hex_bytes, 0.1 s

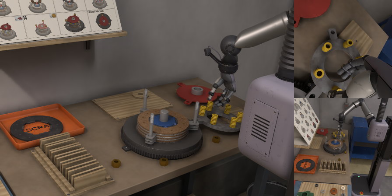R 279 566 1266, -51 82 -25, 73 57 36, 34, tips 13 16 104, 20 62 105, 5 63 105, -8 34 55. Base. Camera 676, 3 41 91, 100 -8 0

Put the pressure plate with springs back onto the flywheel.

800800800800800800946800800800800800800800800800800800800800800800
